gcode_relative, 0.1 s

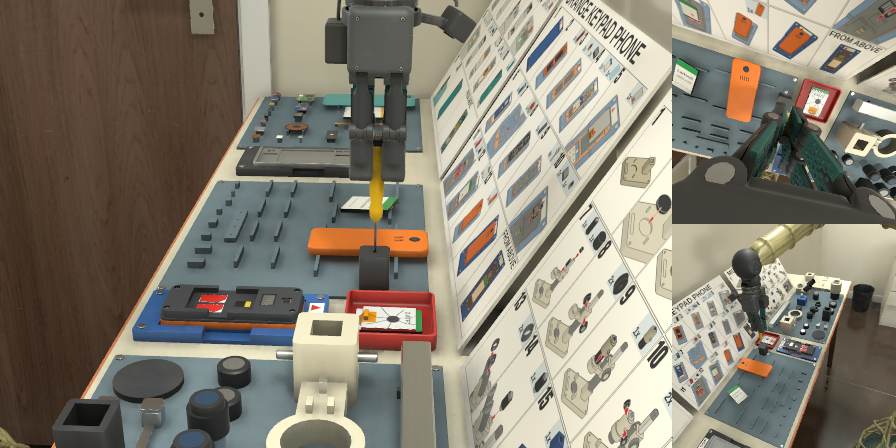R 711 -70 138, -1 0 -100, 0 -100 0, 6. Base. Camera 726 -852 404, -7 92 -39, 100 7 0

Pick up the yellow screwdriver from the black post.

G91 G1 X-0.6 Y-0.5 Z4.1 A0.0 B0.0 C5.5 S0.0
